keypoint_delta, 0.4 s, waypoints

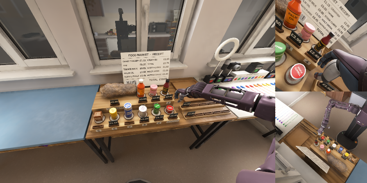R 278 456 449, -1 100 6, -12 -6 99, 21, tips 13 22 104, 20 56 105, 5 56 105, -9 34 55, -18 33 50. Base. Head -8 40. Camera 607, 0 65 76, 100 0 0

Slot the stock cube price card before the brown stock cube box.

R597528527503499503502499503t500500500i500500500m500500500r500500500l501500499 B500500500
